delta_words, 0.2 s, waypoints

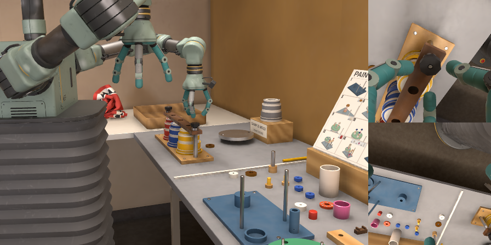R -113 103 1024, 0 100 0, -4 0 100, 142, tips 0 -82 147, 71 41 147, -71 41 147. L 37 280 1471, 0 100 0, -28 0 -96, 47, tips 0 32 146, 27 -15 146, -27 -16 146. Base. Camera 473, 0 21 98, 100 2 0

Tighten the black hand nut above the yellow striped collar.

R right 0i500500500 L left 8 up 6 near 1 tipaway 0 open 12t500509500i508495500m492495500 B500500500
